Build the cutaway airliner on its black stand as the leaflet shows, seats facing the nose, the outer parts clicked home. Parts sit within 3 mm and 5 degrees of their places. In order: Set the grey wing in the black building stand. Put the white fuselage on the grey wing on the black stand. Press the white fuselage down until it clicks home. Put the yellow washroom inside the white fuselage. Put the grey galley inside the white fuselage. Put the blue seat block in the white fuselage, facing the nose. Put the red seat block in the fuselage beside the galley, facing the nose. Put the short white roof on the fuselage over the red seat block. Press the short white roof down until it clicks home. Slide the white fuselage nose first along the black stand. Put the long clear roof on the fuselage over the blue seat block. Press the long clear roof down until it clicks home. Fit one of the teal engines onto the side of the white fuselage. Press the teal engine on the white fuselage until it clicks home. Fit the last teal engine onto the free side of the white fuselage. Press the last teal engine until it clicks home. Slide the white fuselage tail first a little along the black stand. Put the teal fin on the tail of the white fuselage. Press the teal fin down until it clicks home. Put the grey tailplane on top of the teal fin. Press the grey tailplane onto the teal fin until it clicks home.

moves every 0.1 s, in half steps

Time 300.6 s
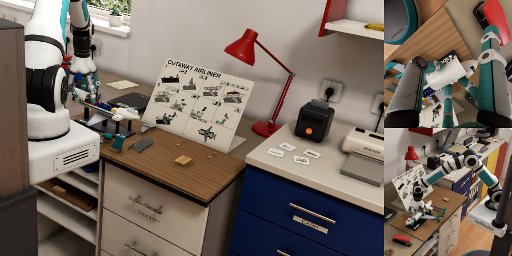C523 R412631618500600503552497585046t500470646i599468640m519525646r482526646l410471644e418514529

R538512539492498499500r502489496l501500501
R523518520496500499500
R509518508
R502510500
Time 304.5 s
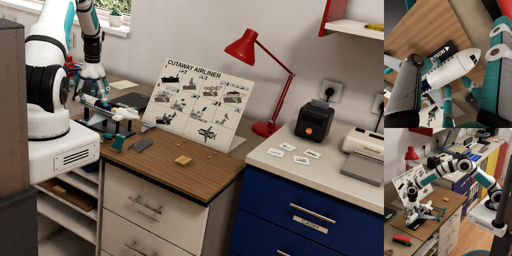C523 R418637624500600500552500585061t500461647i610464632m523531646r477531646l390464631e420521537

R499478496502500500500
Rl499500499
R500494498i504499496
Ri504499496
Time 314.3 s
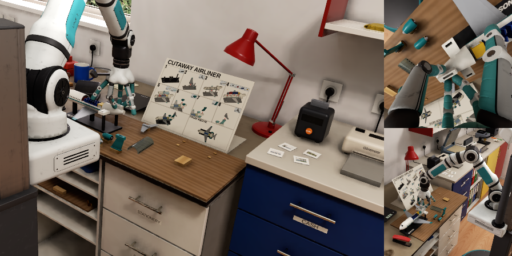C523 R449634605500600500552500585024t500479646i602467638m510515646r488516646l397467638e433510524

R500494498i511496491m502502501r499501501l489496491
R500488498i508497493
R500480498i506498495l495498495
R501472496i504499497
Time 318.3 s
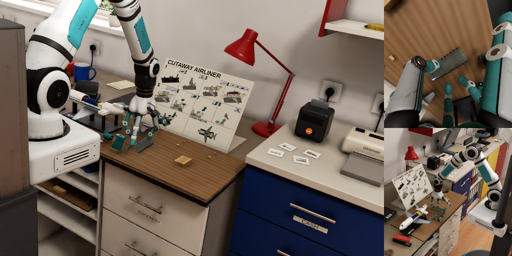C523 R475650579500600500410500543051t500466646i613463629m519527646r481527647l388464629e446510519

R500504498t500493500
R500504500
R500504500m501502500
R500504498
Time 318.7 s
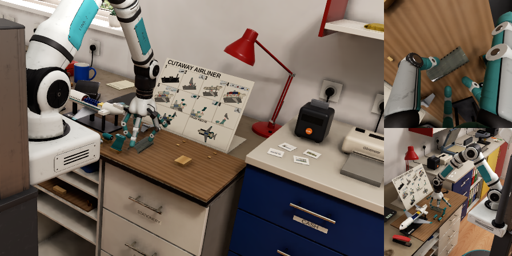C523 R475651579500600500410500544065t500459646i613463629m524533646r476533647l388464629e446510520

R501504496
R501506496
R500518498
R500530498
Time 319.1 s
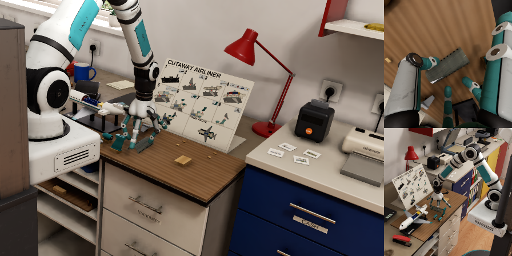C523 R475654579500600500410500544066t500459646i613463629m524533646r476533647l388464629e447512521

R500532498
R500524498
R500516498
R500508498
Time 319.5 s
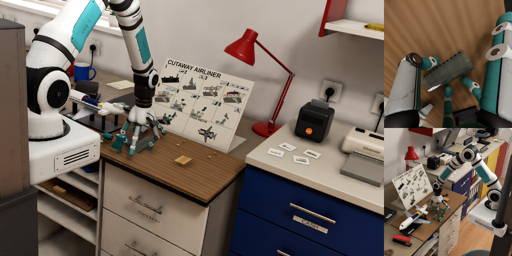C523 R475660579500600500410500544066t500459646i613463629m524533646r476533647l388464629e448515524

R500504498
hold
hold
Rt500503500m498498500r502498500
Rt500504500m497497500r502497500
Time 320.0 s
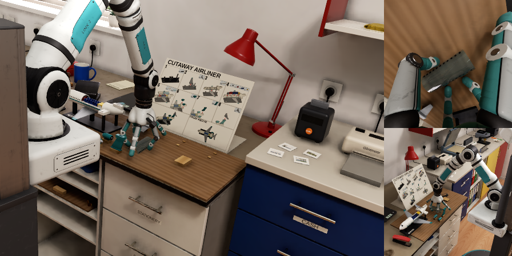C523 R475660579500600501410500544064t500460646i613463629m524533646r477533646l388464629e449515525

hold
Rt500504500m497497500r502496500
Rt500504500m498497500r502496500
Rt500504500m498497500
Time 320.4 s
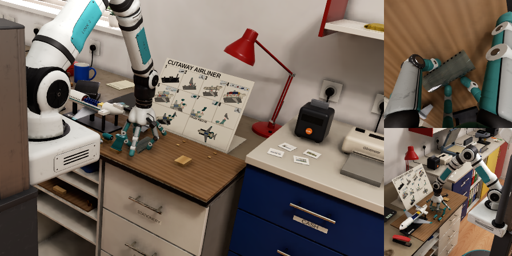C523 R475660579500600501410500544056t500464646i613463629m521530646r479529646l388464629e449515525

Rt500504500m498497500r502497500
Rt500504500m498497500r502497500
Rt500504500r502497500
Rt500505500m498497500r502497500
Rt500502500r501499500
Rt500499500m498497500r499501500
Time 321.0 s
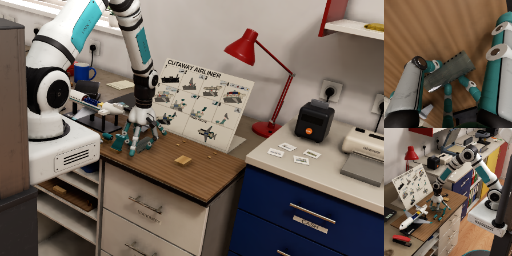C523 R475660579501600500410500544049t500467647i613463629m519526646r481527646l388464629e448515525

Rt500504498m499499499r502498499l500500501
Rt500509497i497501502m497495498r504494498l503501503
Rt500515494i494502505m494492496r507490496l506502505
Ri494502505l506502505
R501498496i494502505l506502505
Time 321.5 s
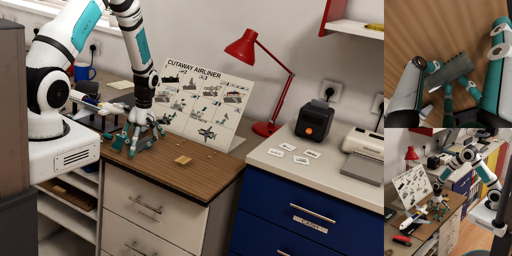C523 R475660579500600501410500544046t500469646i608465633m518526646r482526646l392465633e448515525

R499490496t500512495i494502505l506502505
R499482496i494502505m495491496l506502505
R500476498i494502504l506502504
R502472498i494502504l506502504
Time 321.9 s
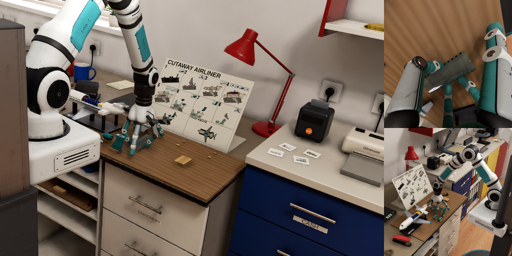C523 R475657579500600500410500544046t500469646i602467639m518526645r482526646l398467638e448513523

R502464498i494502504m495491497l507502504
R500464498i494502504r505490496l507502504
R500468498l507502504
R498478498
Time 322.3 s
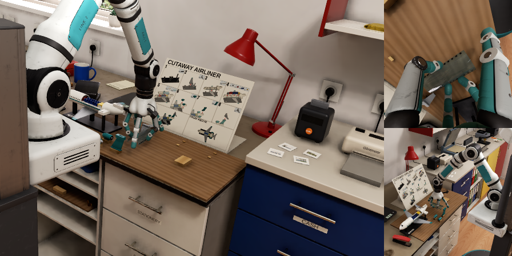C523 R475650579500600500410500544046t500469646i595469643m518526646r482526646l406469643e446510519

Ri499500500l504501502
hold
hold
Ri498501501l502501501
Ri503499498l496499497
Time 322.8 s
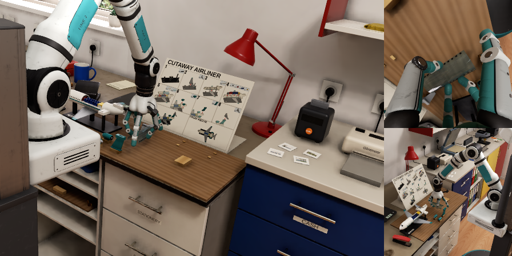C523 R475649579500600500410500544046t500469646i593470644m518526646r482526646l410471645e446509519

Ri504499497l494498497
Ri505498497l492498496
Ri506498496l493498496
Ri506498496l495498497
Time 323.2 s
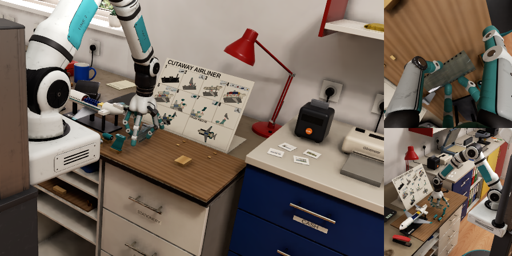C523 R475649579500600500410500544046t500469646i599468640m518526646r482526646l402468641e446509519

Rl496498497
Ri505498496l496498497
Ri505498496
hold
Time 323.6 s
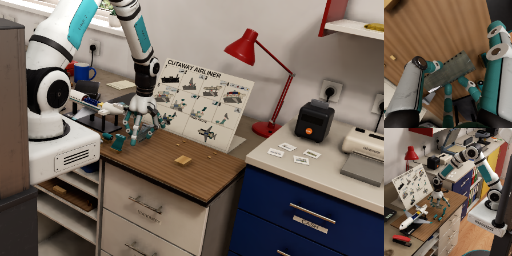C523 R475649579500600500410500544046t500469646i604466636m518526646r482526646l398466638e446509519

hold
R500478498500496500500
R498454500502490498500
R489438504509480495500
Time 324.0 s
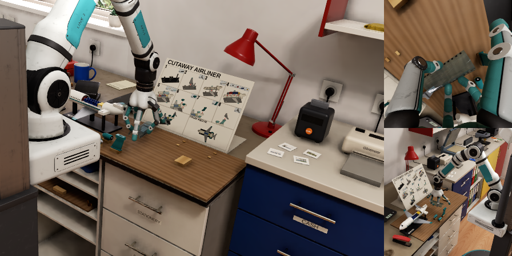C523 R474643579501600502408500539046t500469646i606465634m518526646r482526646l398466637e444507516

R480432511516472493500
R471436517520468489500
R463446524525466486500
R458456529527464484500
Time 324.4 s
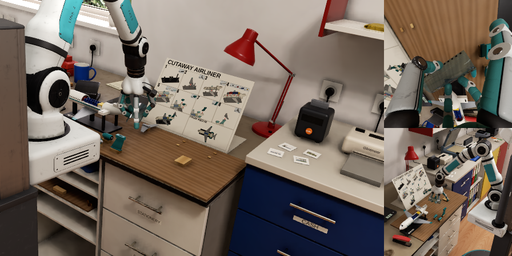C523 R468630585508598519401505516046t500469646i606465634m518526646r482526646l398466637e436499505

R452464532525462484500
R440470542517454485500
R428474554509444485500
R422480562502440486500
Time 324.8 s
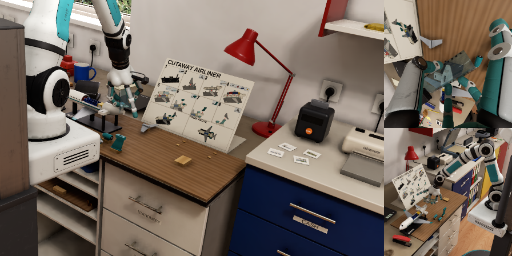C523 R454624596509594533404517479046t500469646i606465634m518526646r482526646l398466637e430497501

R420486561498440487500
R427492558492444490500
R434496554483452495500
R443500547474460498500
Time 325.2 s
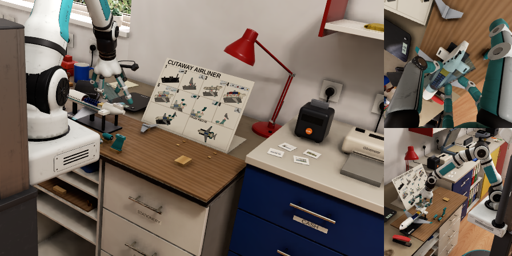C523 R438623609503597526421518442046t500469646i606465634m518526646r482526646l398466637e427500510

R448504542470464499500
R448512540470466499500
R448522542472468499500
R457534535480472499500
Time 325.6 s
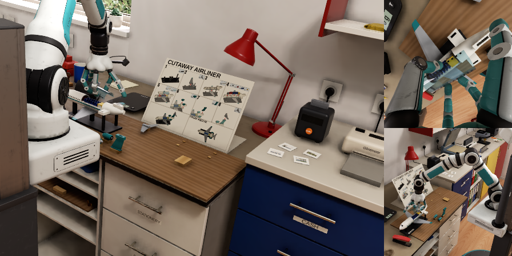C523 R426627618501600504439504421046t500469646i606465634m518526646r482526646l398466637e424511526

R470542523490476500500
R482536509496486501500
R493526503
R500512500
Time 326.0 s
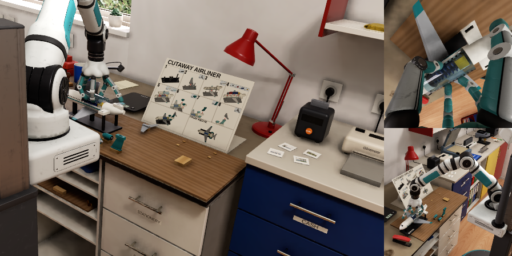C523 R423635620501600500446500416046t500469646i606465634m518526646r482526646l398466637e422518533

R500502498502500500500
hold
hold
hold
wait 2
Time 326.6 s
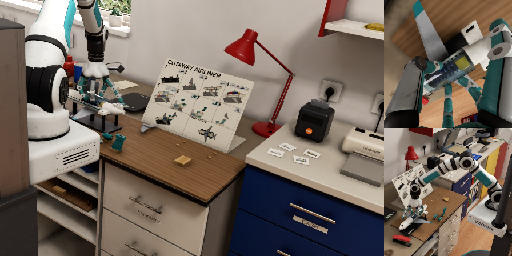C523 R423635620501600501446501416046t500469646i606465634m518526646r482526646l398466637e422518533

R501498496503498505500
R501500494507496509500
R501502494
R501504496
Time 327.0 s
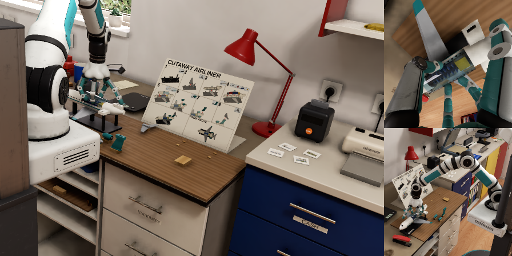C523 R423636620496600504447501415046t500469646i606465634m518526646r482526646l398466637e423517532

R500506498
R503504496
R503504496499500496500
R500504498497500493500
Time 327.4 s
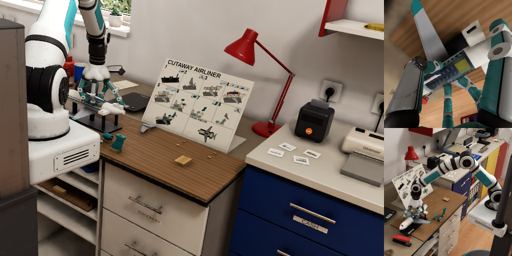C523 R423637620498600503447501415046t500469646i606465634m517526646r482525646l398466637e423517533

R498506498495500493500
R498506498
hold
hold
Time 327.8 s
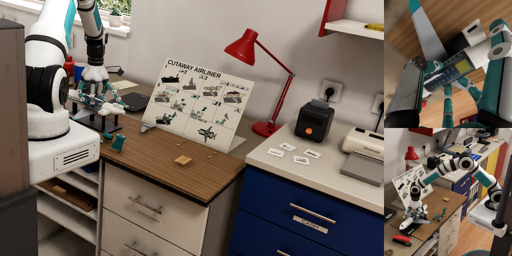C523 R423639620501600501447501415046t500469646i606465634m517526646r482525646l398466637e422519534

hold
Rt500509496i503499497m497493497r504493497l497499498
Rt500503499i501500499m499498499r501497499l499500499
Rt500499500i499500500m500501500r500501500l501500500
Rm500501500l501500501
Ri499500501m501501500r499501500l501500501
Rt500499500
Rt500497500m502502500r498502500
Rt500494500i502500499m504504500r496505500l497499498
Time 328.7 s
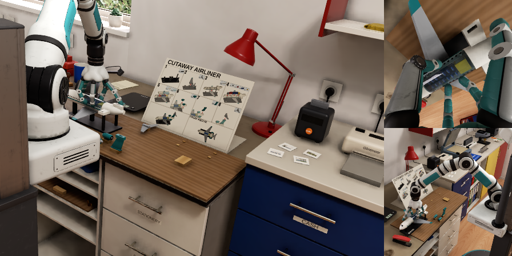C523 R423639620501600501447501415052t500466646i606465634m519528646r480528646l397466637e422519534

Ri504499498l493498495
Ri504499497l492498494
Ri504499497l494499495
R500492498l496499497
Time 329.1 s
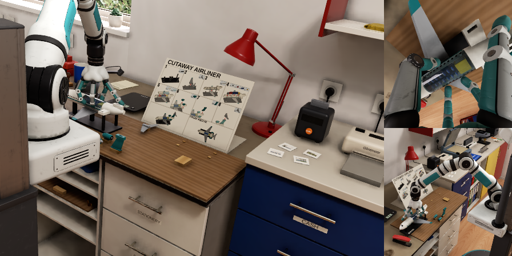C523 R423639620501600501447501415061t500461646i609464632m522531646r477532646l390464632e422519534

R500484498
R500480498i504499496l497499497
R500480498500502502500i503499497
R500484498l499500499
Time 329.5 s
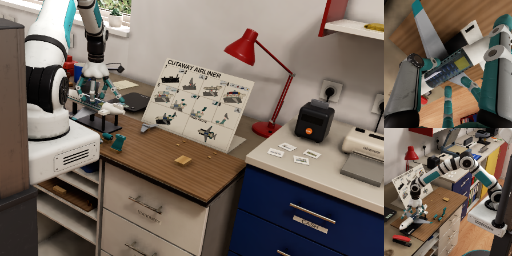C523 R423635620500600501446501416062t500461646i611464631m522531646r477532646l387463629e422517533

Ri503499497
hold
hold
R501490496t500503500i501500499m499498500r501498500
R503484496t500506500m497495500r503495500
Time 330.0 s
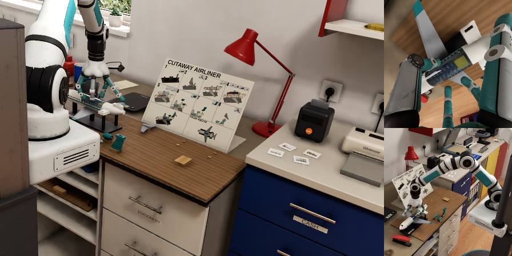C523 R423634620500600501446500416060t500463646i611464631m522531646r477531646l387464629e422517533

Rt500509500m495492500r505492500
R500496498t500511500i502499498m494491500r506491500
Rt500511500m493491500r507491500
R500498498t500505500m496494500
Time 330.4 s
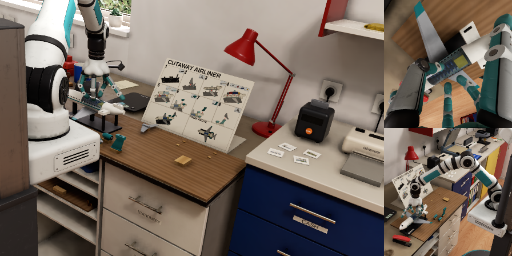C523 R423633620500600500446500416036t500475646i611464631m515521646r484522646l387464629e422517532

Rt500503499i501500499m498497499r502497499l501500501
R503500496t500501500i501500499m499500500r500500501l500499500
Rt500503500m498498500r501498500l500499500
Rt500501500m499499500r501499500l501500500
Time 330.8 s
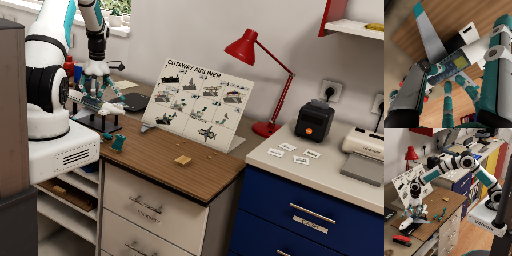C523 R423633620500600501446500416031t500477646i611464631m514519646r486520647l387463629e422517532

Rt500507497i499500500m496494498r504494497l503501502
R500500498t500501500i502499498m499499500r501498500l500501500
R500502498t500502500m499499500r501499500
R500506498t500504498i501499499m498497498r503497498l502501502
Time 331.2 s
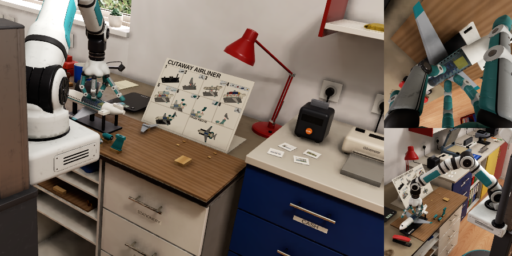C523 R423634620500600501446500416025t500480646i611464631m512517646r487517646l388464629e422517533

R501510496t500499501i503499497m501500501r500500501l499500499
R501512496t500502499i501500499m499498499r502498499l501500501
R500518498t500503499i499501501m497497499r503497499l504501503
R502524498t500502499i497501502m499499500r501499500
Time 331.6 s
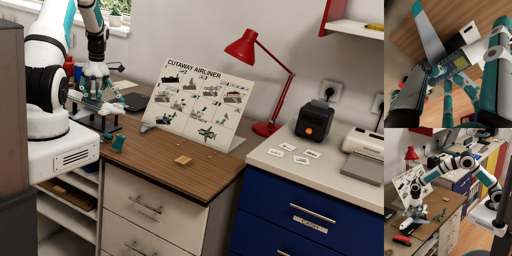C523 R423635619500600501446500416022t500481645i609465633m512515644r488516645l390464632e422517533

R502530498l505502504
R502536498i499500500l503501503
hold
Rr501498500l503501503
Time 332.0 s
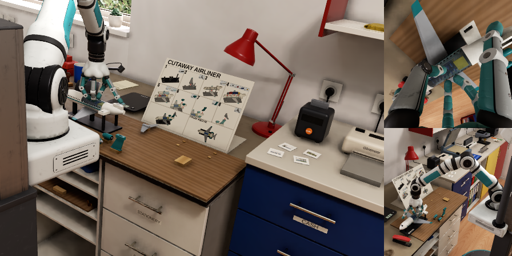C523 R423635619500600501446501416022t500482645i603466637m512516644r488516644l394466635e423518534

hold
hold
R502522498t500501500i502499498r501499501l501500500
R502508498t500498501m501501502r499501502l496499497
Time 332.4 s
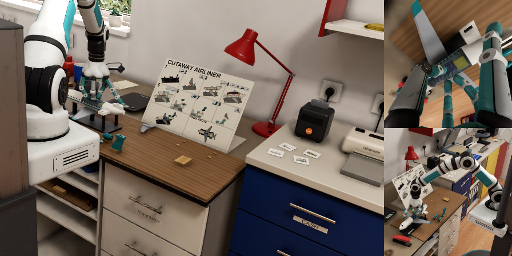C523 R423635619500600501446500416022t500482645i602467638m512516644r488516645l397466637e422518533

R502496500t500494502i510497491m503504502r497504502l492497493
R502484498t500493502m503505502l491497493
R502472498i511497491m503505502r496505502
R501464494502502498500r498502501
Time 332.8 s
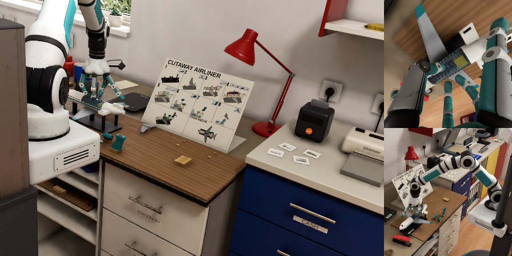C523 R424631620500600500446500416034t500475647i609465633m515520646r486520647l388464630e423516532

R503464480502512498500m501501500
R508468465504526501500
R512472455510540502500l498499498
R512476453516548501500
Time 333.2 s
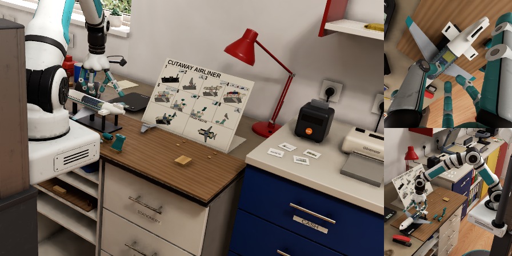C523 R425625613500600506428505430035t500475647i613464630m515520646r485521647l388464630e423509524

R512478455520552503500
R509482457521552506500l499500499
R509484459523550508500
R511484459523550510500
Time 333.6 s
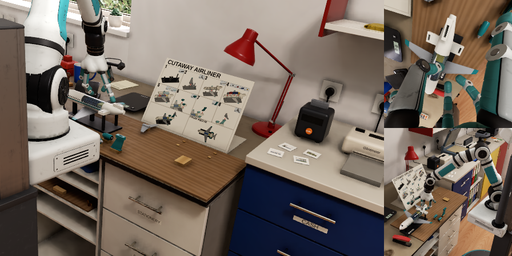C523 R427621604501597523407509464035t500475647i613464629m515520646r485521647l387463629e423500510

R511484459520554512500
R511486459518556515500
R509488459513556517500
R511488457507560519500
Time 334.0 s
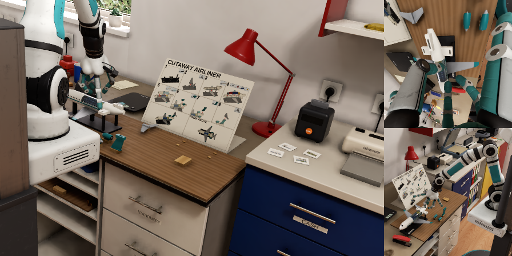C523 R430618596502594533400500507035t500475647i613464629m515520646r485521647l387463629e423495498

R511488457502562521500
R511490457501562520500
R511492457499562520500
R511496459499562520500
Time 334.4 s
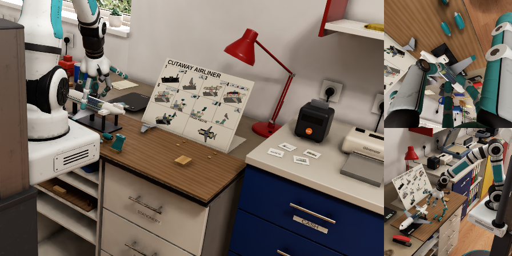C523 R432617587503594533416485552035t500475647i613464629m515520646r485521647l387463629e423493489

R511502459501562520500
R511506457501562520500
R511512459499562520500
R510520465497562518500
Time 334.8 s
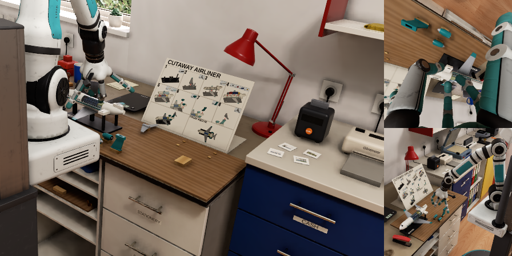C523 R435619578504595531452474584035t500475647i613464629m515520646r485521647l387463629e423492484

R509528469493562517500
R508532475491562515500
R506538479490560512500
R505542485490560510500
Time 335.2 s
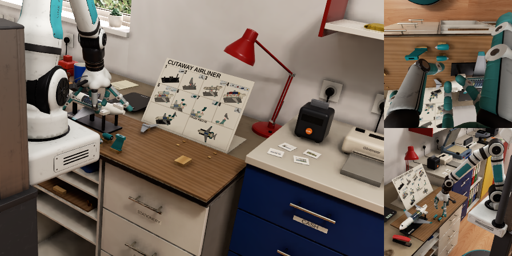C523 R436627573506597522497478597035t500475647i613464629m515520646r485521647l387463629e424493488

R504546489490562508500
R502550490493562507500
R501548492499556508500
R503546494501546506500
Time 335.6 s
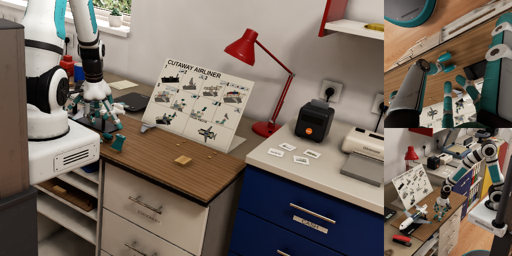C523 R436638572508598515540483590035t500475647i613464629m515520646r485521647l387463629e425496499

R503542494501532504500
R501534496502520502500
R501518496502510500500
R500504498
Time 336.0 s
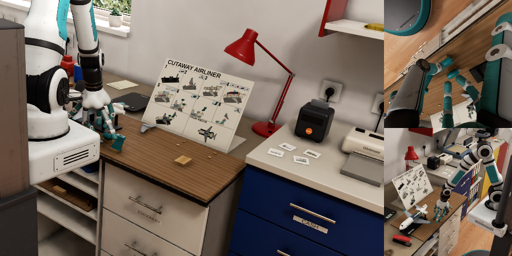C523 R437644571509598515552483584035t500475647i613464629m515520646r485521647l387463629e425498505

hold
hold
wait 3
R500514498
R500530500
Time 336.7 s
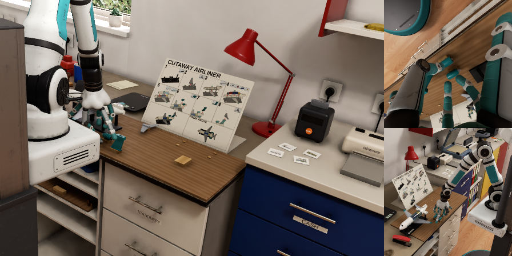C523 R437645571509598515552482584035t500475647i613464629m515520646r485521647l387463629e425499506

R500536500
R500536498
R500530498
R500522498
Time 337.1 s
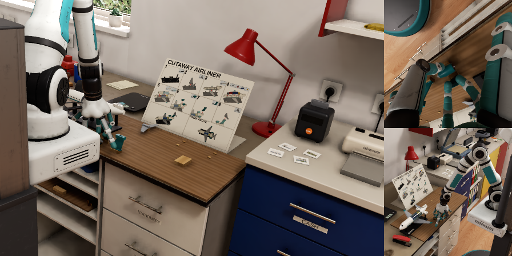C523 R437653572509598515552483584035t500475647i613464629m515520646r485521647l387463629e426502514

R500512498
R501506496
R500502498
R500500498
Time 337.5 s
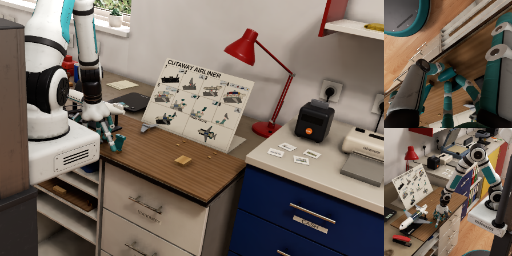C523 R437656572509598515552483584035t500475647i613464629m515520646r485521647l387463629e426504516

hold
hold
Rt500504500m498498501r503497500
Rt500505500m497497501r503495500
Rt500506500m497496500r504495500
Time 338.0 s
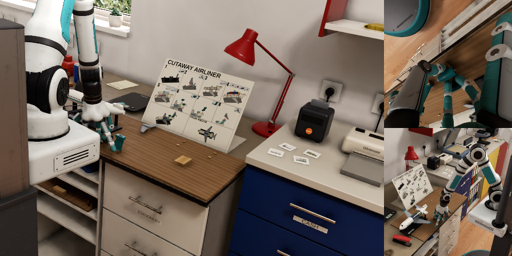C523 R436656572509598515552483584029t500478647i613464629m513519647r487518647l387463629e426504516

Rt500506500m496495500r504495500
Rt500505500m496495500r504495500
Rt500506500m497495500r504495500
Rt500505498m498496498r503496498l501500501
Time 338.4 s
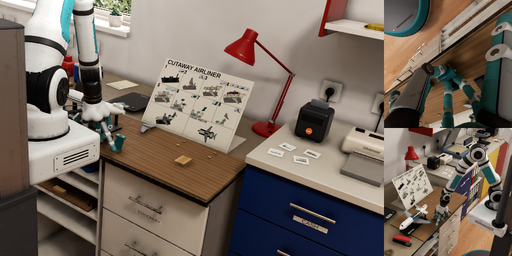C523 R436655572509598515552482584020t500482648i613464629m511515648r490515648l387463629e426504515

Rt500513492i498500502m494491493r507490493l504501503
Rt500520486i495501505m490486489r510485488l506502505
Rt500522485i492502506m489484488r511483487l506502505
R500496498i492503506m491485490r510484488l506502505
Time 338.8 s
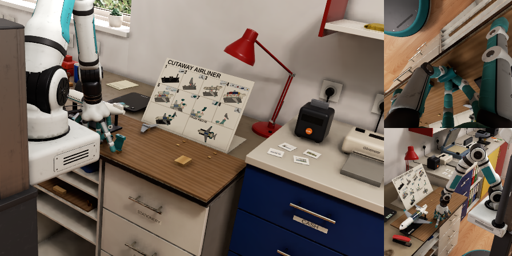C523 R436656572509598515552483584017t500483646i606465636m509514646r491514646l393465634e426504516

R500490498t500521487i494502505r509484489l506502505
R500484498i497501502l506502505
R500480498l506502504
R500474498m492485491r509483489l506502504
